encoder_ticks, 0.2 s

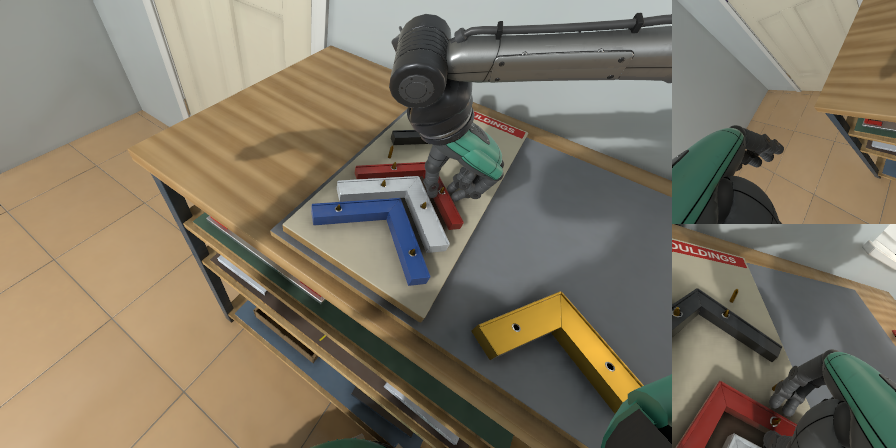R joints 131 56 -120 118 83 -110 157, 456 -302 849, 3 0 -100, -17 -99 0, 21, tips 15 28 125, 25 63 126, 7 64 125, -11 43 56, -22 42 51. L joints 78 66 -23 136 78 -108 54, 425 233 1020, 0 0 -100, -100 0 0, 96, tips 15 12 123, 21 -106 124, 4 -106 125, -12 -107 122, -28 -104 102. Torso joints 143. Base. Head -17 37. Camera 194 -26 1172, 58 -23 -78, -28 -96 8
3537,2689,688,3395,2994,792,3833,21,15,28,125,25,63,126,7,64,125,-11,43,56,-22,42,51,2930,2801,1785,3591,2932,818,2658,96,15,12,123,21,-106,124,4,-106,125,-12,-107,122,-28,-104,102,143,0,0,2048,1853,2472

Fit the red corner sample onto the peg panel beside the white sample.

3559,2698,705,3395,3010,765,3815,33,15,20,124,25,72,125,7,71,125,-11,42,58,-22,40,55,2931,2800,1785,3591,2931,817,2658,96,15,12,123,21,-106,124,4,-106,125,-12,-107,122,-28,-104,102,143,0,0,2048,1854,2472
